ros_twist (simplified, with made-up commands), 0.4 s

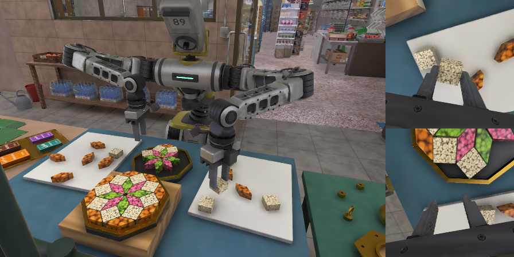R 316 -113 80, 0 0 -100, 100 8 0, 43. L 491 245 84, 1 0 -100, -87 50 0, 38. Base. Camera 1028 349 518, -85 -29 -44, -32 95 0

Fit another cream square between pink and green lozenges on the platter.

right_twist: {linear: {x: 0.052, y: -0.198, z: -0.003}, angular: {x: 0.02, y: -0.01, z: 0.49}}
right_gripper: {position: 0.043}
left_twist: {linear: {x: -0.112, y: -0.191, z: 0.000}, angular: {x: 0.00, y: -0.01, z: -0.48}}
left_gripper: {position: 0.035}
cmd_vel: {linear: {x: 0.000, y: 0.000}, angular: {z: 0.000}}
